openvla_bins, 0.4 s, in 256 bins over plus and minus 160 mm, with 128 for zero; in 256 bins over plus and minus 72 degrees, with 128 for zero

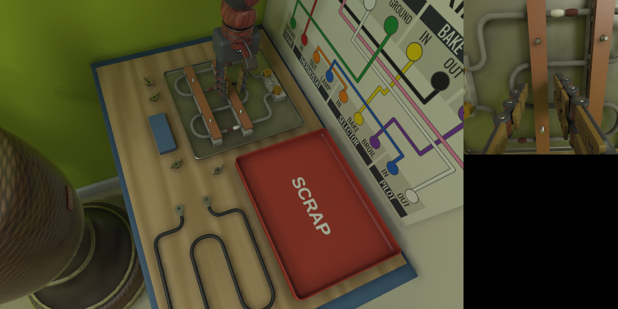R -1 -171 741, -7 45 89, -93 31 -22, 37. Camera 651, 7 -44 -89

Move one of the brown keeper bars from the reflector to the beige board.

128 129 129 128 128 128 24
